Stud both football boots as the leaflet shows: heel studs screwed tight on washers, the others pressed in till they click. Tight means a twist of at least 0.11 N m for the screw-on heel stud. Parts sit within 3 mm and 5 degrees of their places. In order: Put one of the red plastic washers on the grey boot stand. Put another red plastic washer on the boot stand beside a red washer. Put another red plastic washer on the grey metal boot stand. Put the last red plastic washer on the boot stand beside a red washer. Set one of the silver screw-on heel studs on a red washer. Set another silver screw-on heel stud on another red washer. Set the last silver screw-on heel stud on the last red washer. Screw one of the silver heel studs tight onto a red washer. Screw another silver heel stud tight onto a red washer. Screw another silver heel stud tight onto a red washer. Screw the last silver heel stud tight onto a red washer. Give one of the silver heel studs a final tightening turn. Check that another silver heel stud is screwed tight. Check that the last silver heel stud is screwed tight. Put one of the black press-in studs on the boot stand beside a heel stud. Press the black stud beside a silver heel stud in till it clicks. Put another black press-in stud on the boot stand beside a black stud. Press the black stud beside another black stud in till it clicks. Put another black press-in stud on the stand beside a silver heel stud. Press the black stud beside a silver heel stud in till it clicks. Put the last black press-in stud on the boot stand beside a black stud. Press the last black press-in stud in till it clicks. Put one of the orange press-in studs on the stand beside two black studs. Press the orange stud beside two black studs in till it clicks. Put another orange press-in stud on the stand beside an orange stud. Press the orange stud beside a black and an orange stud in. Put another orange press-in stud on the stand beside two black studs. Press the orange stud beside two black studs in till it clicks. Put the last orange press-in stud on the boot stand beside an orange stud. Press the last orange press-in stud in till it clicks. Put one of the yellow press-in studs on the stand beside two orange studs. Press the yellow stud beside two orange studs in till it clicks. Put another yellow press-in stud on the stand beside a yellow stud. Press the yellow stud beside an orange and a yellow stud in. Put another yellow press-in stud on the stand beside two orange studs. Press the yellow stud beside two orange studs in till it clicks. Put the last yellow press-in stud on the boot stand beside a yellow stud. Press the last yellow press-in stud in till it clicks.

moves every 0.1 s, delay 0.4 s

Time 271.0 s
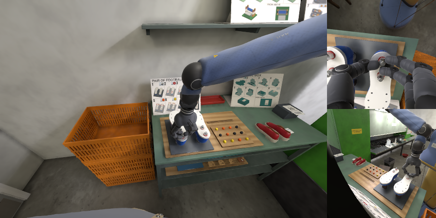C539 R526627345500600500401499486005t500484659i515517660m485505657e621494320

R499500501500511500500i500489495m500499499
hold
Rt500510494i500488494m500498499
hold
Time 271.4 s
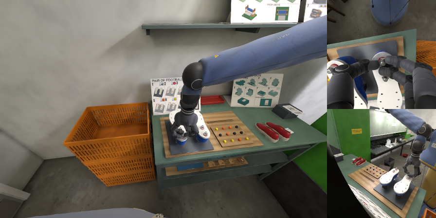C539 R527627345500600500401500512004t500485659i515518660m485503657e622495320

hold
R498500502501502499500t500511494i500487494m500499500
R498500502501504499500
R498500502500503500500t500512493i500486493m500498499
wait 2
